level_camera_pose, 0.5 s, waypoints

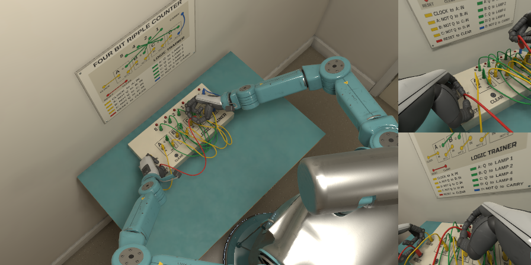R -33 1237 551, -60 57 -56, -68 0 73, 0, tips 18 39 106, 19 53 108, 6 44 64. L -138 1310 406, 33 90 30, 69 -1 -73, 4, tips 17 -34 107, 18 -62 108, 7 -44 74. Base. Camera 1387, 0 93 38, 100 0 0
R492809388440557444432500573000t500500500i500500500m500500500 L466827351533590530569499427004t500500500i500500500m500500500 B500500500

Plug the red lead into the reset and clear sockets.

Rt501506497i501495497 L465828351513598513568501427001t500502500i502510500
